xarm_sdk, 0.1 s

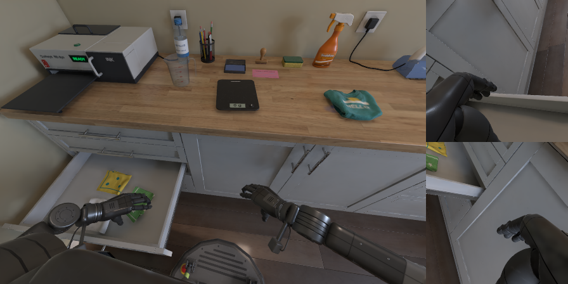R 329 -69 705, 11 14 -98, 60 78 18, 96, tips 15 -12 123, 21 104 125, 4 106 125, -13 107 122, -28 104 103. L 201 370 670, 11 -9 -99, -71 69 -14, 96, tips 15 13 123, 21 -105 124, 3 -106 126, -13 -107 122, -28 -104 102. Base. Head 14 46. Camera 110 20 1323, 61 17 -78, 24 -97 -2
right.set_servo_cartesian([329.2, -68.7, 705.5, 169.6, 0.1, 142.5])
right.set_gripper_position(850)
right.move_thumb(14.9, -11.8, 123.1)
right.move_index(20.8, 104.0, 124.8)
right.move_middle(4.1, 106.0, 125.2)
right.move_ring(-12.8, 106.8, 121.9)
right.move_little(-28.0, 103.8, 102.5)
left.set_servo_cartesian([201.4, 370.1, 670.0, -172.0, 0.8, -134.3])
left.set_gripper_position(850)
left.move_thumb(14.6, 12.6, 122.7)
left.move_index(21.0, -105.2, 124.4)
left.move_middle(3.5, -105.7, 125.7)
left.move_ring(-12.6, -106.7, 121.9)
left.move_little(-28.3, -104.4, 102.2)
base.move(0.0, 0.0, 0.0)
head.move(14.0, 46.1)

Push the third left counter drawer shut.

right.set_servo_cartesian([325.9, -83.2, 715.3, 170.0, -0.2, 141.0])
right.move_thumb(14.9, -12.1, 123.6)
right.move_index(20.8, 105.9, 124.5)
right.move_middle(4.2, 106.2, 125.1)
right.move_ring(-12.8, 106.7, 122.0)
right.move_little(-28.2, 104.0, 102.6)
left.set_servo_cartesian([180.0, 385.0, 670.3, -170.8, 0.6, -127.3])
left.move_thumb(14.7, 11.8, 123.5)
left.move_index(21.0, -106.1, 124.3)
left.move_middle(3.6, -105.4, 125.5)
left.move_ring(-12.5, -106.4, 121.7)
left.move_little(-28.3, -104.6, 102.3)
base.move(0.0, 0.1, 0.0)
